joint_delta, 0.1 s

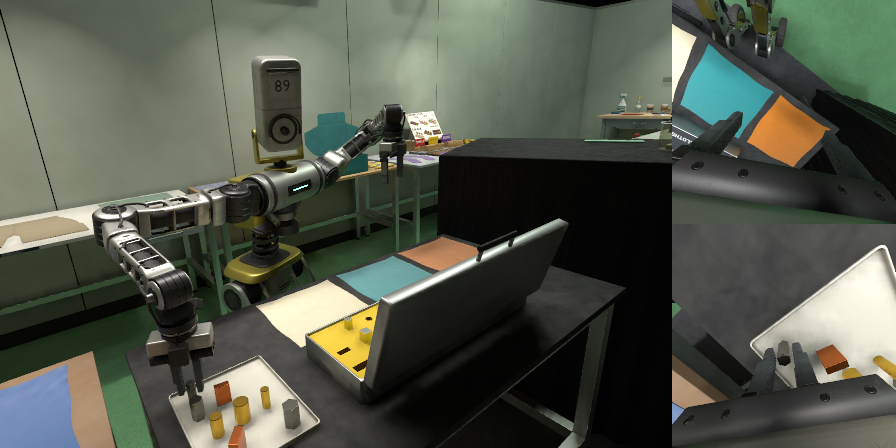R joints 77 107 -90 97 92 -77 35, 255 -584 36, 0 0 -100, 72 70 0, 24. L joints 154 67 -119 121 125 -104 52, 299 280 282, 0 0 -100, 0 100 0, 110. Torso joints 359. Base. Camera 855 -955 557, -52 80 -31, 85 53 -6

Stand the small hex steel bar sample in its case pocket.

R500500500500500500500484 B500500500
